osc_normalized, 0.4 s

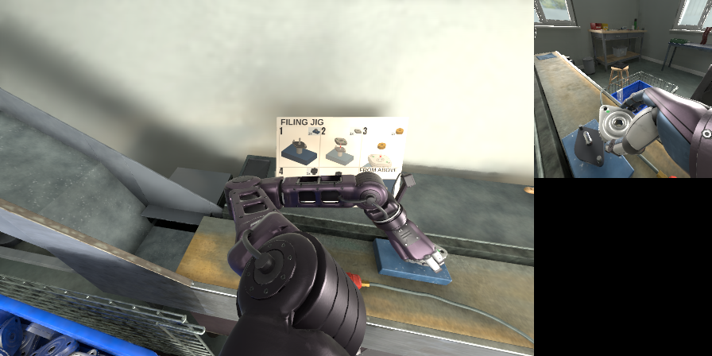R -177 -429 137, -50 -37 -79, -59 81 0, 57, tips 13 6 105, 19 76 106, 5 76 105, -9 36 47, -18 35 43. Base. Head -72 42. Camera 75 -83 579, 23 -70 -67, -95 -31 0

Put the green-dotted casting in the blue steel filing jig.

[-0.075, -0.128, 0.021, 0.016, 0.003, -0.016, -0.05, 0.000, 0.000, 0.000, 0.000, 0.000, 0.000, 0.000, 0.000, 0.000, 0.000, 0.000, 0.000, 0.000, 0.000, 0.000, 0.000, 0.000, 0.000, 0.000, 0.000]
